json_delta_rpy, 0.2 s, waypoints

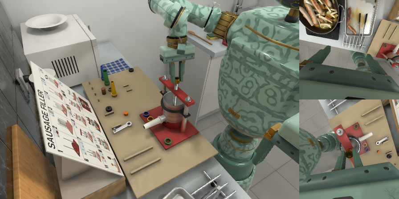R 374 -128 306, 5 21 -98, 97 -23 0, 21. L 477 324 412, 0 0 -100, 0 -100 0, 110. Base. Camera 741 336 730, -35 -65 -67, -88 48 -1

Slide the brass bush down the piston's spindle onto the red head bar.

{"right": {"position": {"x": 0.0, "y": 0.5, "z": -5.4}, "grip": 0.00}, "left": {"position": {"x": -0.1, "y": 0.1, "z": 0.0}}, "base": {"forward": 0.0, "left": 0.1, "turn_left": 0.0}}
